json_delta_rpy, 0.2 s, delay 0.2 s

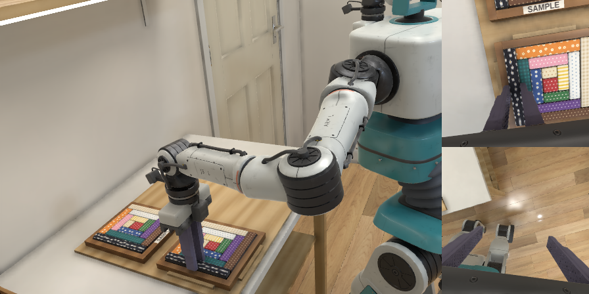R 316 -197 251, 0 0 -100, 0 -100 0, 128. L 198 578 43, 0 0 -100, 42 -91 0, 21. Camera -473 916 669, 75 -50 -43, -59 -80 -11

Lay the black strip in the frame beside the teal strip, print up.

{"left": {"grip": 0.28}}
